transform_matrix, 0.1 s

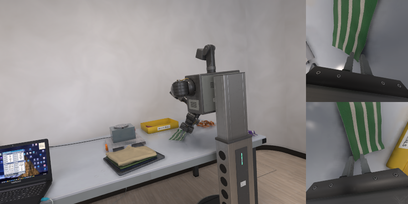R 507 -73 30, 35 31 -88, 66 59 47, 20. L 332 123 29, 35 31 -88, -66 -59 -47, 20. Base. Camera -990 899 545, 92 -37 -12, -38 -92 -11
right matrix: -0.668 0.658 0.348 0.507 0.744 0.590 0.313 -0.073 0.001 0.468 -0.884 0.030; gripper: 0.020
left matrix: 0.670 -0.656 0.348 0.332 -0.742 -0.592 0.314 0.123 0.000 -0.469 -0.883 0.029; gripper: 0.020
base: 0.000 0.000 0.000

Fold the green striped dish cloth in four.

right matrix: -0.668 0.673 0.317 0.502 0.744 0.603 0.289 -0.078 0.003 0.429 -0.903 0.052
left matrix: 0.670 -0.671 0.318 0.326 -0.742 -0.604 0.290 0.117 -0.002 -0.430 -0.903 0.051
